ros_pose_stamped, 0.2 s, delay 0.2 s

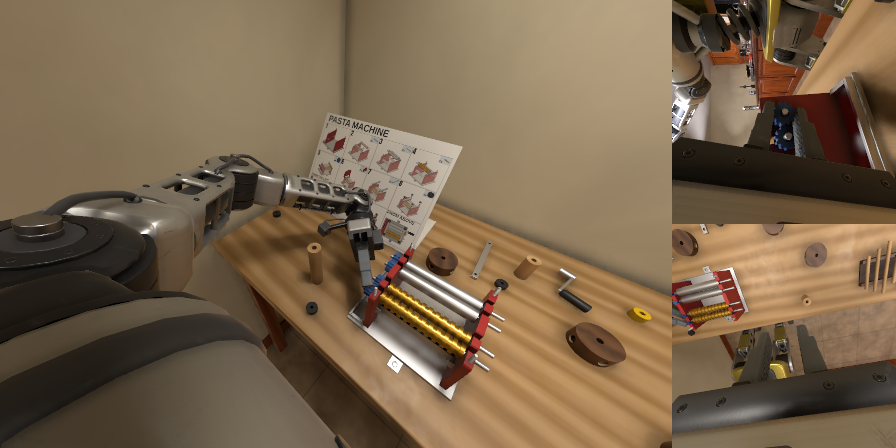R 360 -215 1266, 0 0 -100, 0 -100 0, 31. L 336 166 937, -71 -66 -23, 31 0 -95, 24. Base. Head 40 42. Camera 104 53 1321, 57 48 -67, 64 -77 0
right_pose: {position: {x: 0.3603, y: -0.2155, z: 1.2659}, orientation: {x: -1.000, y: 0.001, z: -0.002, w: 0.000}}
right_gripper: {position: 0.0311}
left_pose: {position: {x: 0.3364, y: 0.1655, z: 0.9367}, orientation: {x: -0.389, y: -0.682, z: 0.591, w: 0.187}}
left_gripper: {position: 0.0238}
base: {forward: 0.0000, left: 0.0000, turn_left: 0.000}
head: {pan: 0.695, tilt: 0.734}

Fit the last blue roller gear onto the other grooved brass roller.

right_pose: {position: {x: 0.3600, y: -0.2174, z: 1.2645}, orientation: {x: -1.000, y: 0.014, z: -0.002, w: 0.000}}
left_pose: {position: {x: 0.3358, y: 0.1630, z: 0.9367}, orientation: {x: -0.389, y: -0.682, z: 0.591, w: 0.187}}
left_gripper: {position: 0.0139}
base: {forward: 0.0000, left: -0.0002, turn_left: 0.000}
